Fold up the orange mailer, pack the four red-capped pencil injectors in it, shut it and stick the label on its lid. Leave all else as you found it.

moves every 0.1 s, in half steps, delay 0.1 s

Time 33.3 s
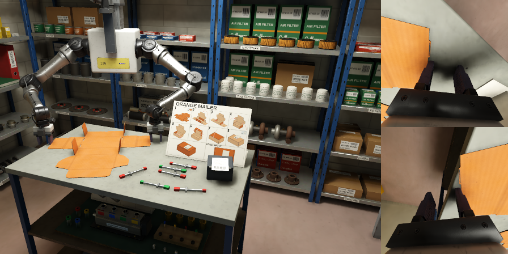C523 R297691628496600500599504511044e256623693 L453691644504600501599496511044e508614694

R514504501
R514502501
R514496501 L490494500
R514486501 L490486500
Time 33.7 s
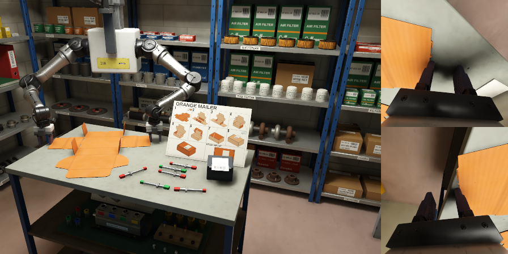C523 R298691628495600500599505511043e256623693 L453691644505600501599495511043e507614694

R516476502 L487474498
R517470500 L482470497
R522468501 L480468497
R523468502 L477468498
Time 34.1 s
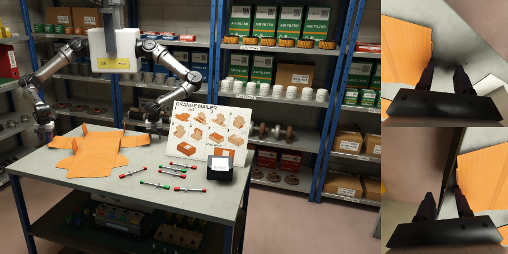C523 R299686628495600499599505510043e255621693 L452686644505600501599495511043e508612694

R528470503 L474468498
R532474504501500496500 L470472498
R534476505 L467474498
R529482504e503494490 L472480497
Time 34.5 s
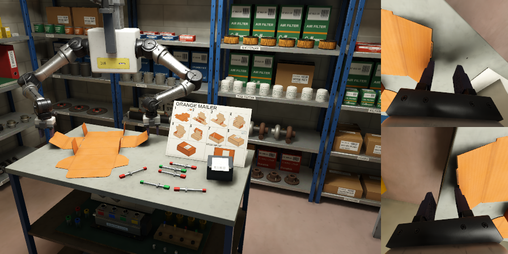C523 R302678628495600500599505510042e254619692 L448679643505600501599495511042e508610692

R496500499 L509498501
R461522496 L542520506
R458558496 L544558507
R478580499 L520580503e492522507
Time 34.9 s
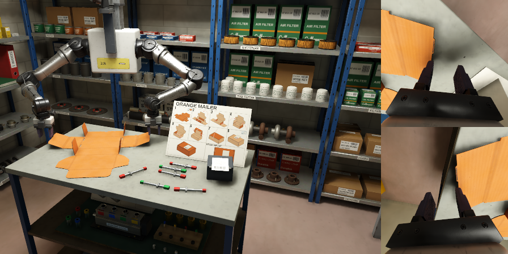C523 R297683627497600500599503510046e253619693 L454683644504600501599496511045e510611695

R502560501 L497560500
R516520502 L485518497
R517488500 L485490497
R516476502 L484476498
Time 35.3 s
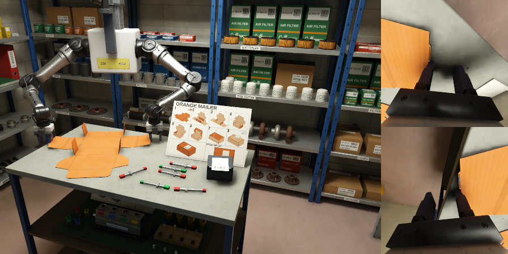C523 R298690628496600500599504510044e255622693 L453690644504600501599496511043e508613694

R520468503 L480466497
R528466503 L472464497
R533466502 L468466496
R539468504 L461468496
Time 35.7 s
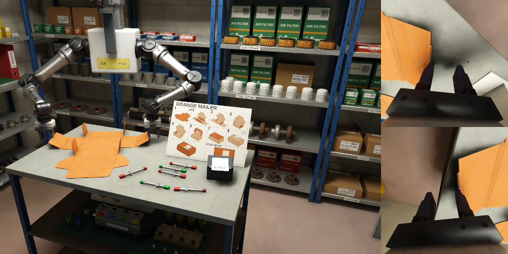C523 R301683628496600500599504510043e255621692 L450684644504600501599495510043e508612693

R544472505 L456470495
R548476505 L452474495
R550478507 L449476495
R547474507 L454472496
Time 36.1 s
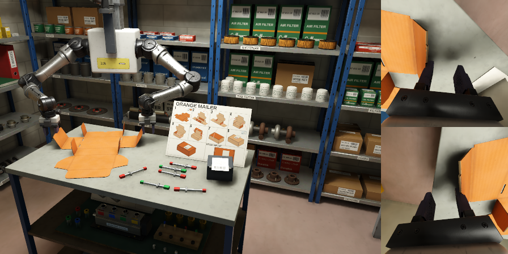C523 R310676629497600500599503511045e257621689 L441676642503600501599496511045e504613688

R544464505 L455464497
R544462505 L455462497
R551460505 L449462495e473496466
R560464507 L442464492
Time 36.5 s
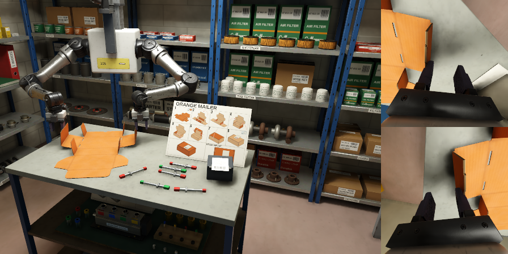C523 R318670630496600500599504510045e260621686 L432670642504600501599496511045e501613684

R567470507e534500468 L434470492
R571478508 L427478491
R576490508 L423490493
R571500508 L429498492
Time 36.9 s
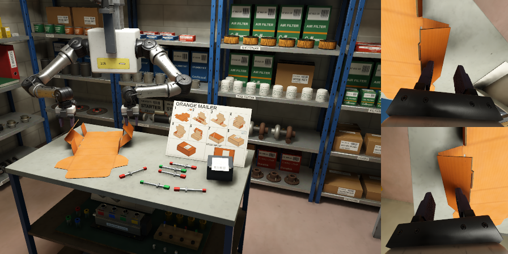C523 R333664631496600500599504510045e267621680 L418664640504600501599496511045e492614675

R548502505 L454502496
R522502504 L477502498
R506502502 L493502500
hold
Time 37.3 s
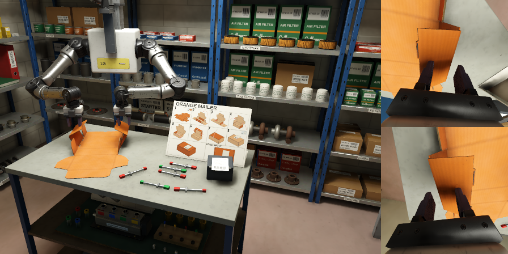C523 R341664632496600500599504510045e274624676 L409664639504600501599496511045e483617670

hold
R508462499501470498500 L493462502500526500540
R521428495503442500500 L484428508499550502540
R541438481501430498500 L465436517499560502540
